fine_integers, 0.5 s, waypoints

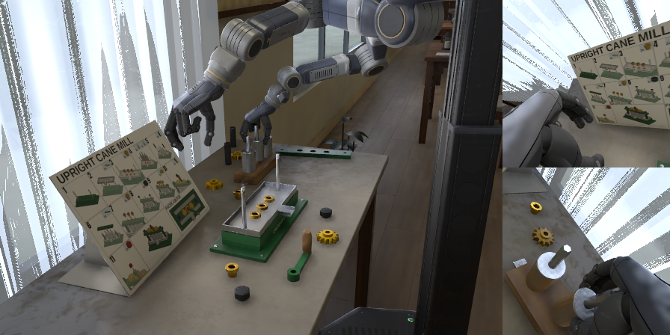R 468 -284 110, 0 -1 -100, 99 17 0, 38, tips 15 20 124, 24 73 125, 6 74 125, -10 41 58, -21 40 53. L 520 283 302, 0 0 -100, -91 -42 0, 45, tips 15 -17 125, 24 -76 126, 6 -76 125, -10 -41 66, -21 -39 59. Base. Camera 241 1200 622, 15 -91 -37, -99 -15 -3
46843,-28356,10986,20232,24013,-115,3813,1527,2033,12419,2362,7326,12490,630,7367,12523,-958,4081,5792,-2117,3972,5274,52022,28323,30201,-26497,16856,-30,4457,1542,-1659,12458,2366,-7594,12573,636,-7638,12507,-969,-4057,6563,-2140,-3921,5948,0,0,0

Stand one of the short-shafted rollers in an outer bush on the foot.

46468,-25826,21250,20223,23995,-64,2347,1806,5240,11396,2174,5758,12100,600,5716,11961,-1018,4351,5561,-2117,4072,5174,51854,28420,30159,-26498,16854,-27,4474,1532,-1690,12455,2362,-7590,12526,632,-7680,12502,-975,-4031,6573,-2129,-3921,5896,-9,10,-1
